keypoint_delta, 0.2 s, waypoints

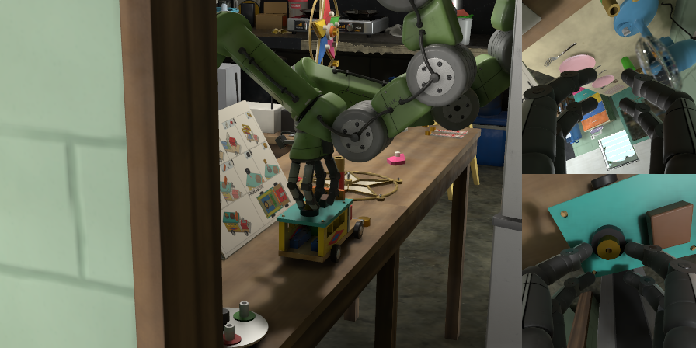R 111 540 1701, 9 99 -7, 64 0 77, 33, tips 19 -25 146, 18 25 146, -18 25 146, -18 -24 146. L -226 354 1640, -65 71 28, -68 -38 -62, 25, tips 18 20 147, 18 -21 147, -18 -20 146, -18 20 147. Base. Camera 677, 0 27 96, 100 1 0

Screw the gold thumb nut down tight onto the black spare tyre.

R500500500509500511490500488t500510500i500491500m500490500r500509500 L500500500496498497503502503t500500500i500499500m500501500r500500500 B500500500
